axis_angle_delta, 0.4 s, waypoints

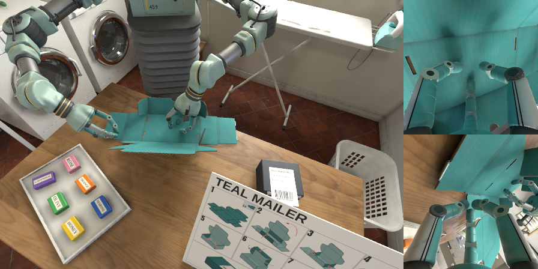R 593 -230 866, 17 69 -71, -2 72 70, 6, tips 0 -11 147, 9 5 147, -10 6 147. L 568 -1 843, 11 -41 -90, 21 -88 43, 34, tips 0 25 147, 21 -13 147, -21 -12 146. Base. Camera 1059 -15 1466, -57 13 -81, 16 99 5

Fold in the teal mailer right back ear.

right position: 4.3 -0.3 -2.0; rotation: -0.76 -0.06 -0.65 3.3; gripper: 0.6; thumb: 0.0 0.0 0.0; index: 0.0 0.0 0.0; middle: 0.0 0.0 0.0
left position: -0.3 0.1 -1.1; rotation: 0.25 0.95 0.18 0.6; gripper: 5.7; thumb: 0.0 0.0 0.0; index: 1.1 -1.1 0.3; middle: -1.7 -0.9 0.4
base: 0.0 0.0 0.0
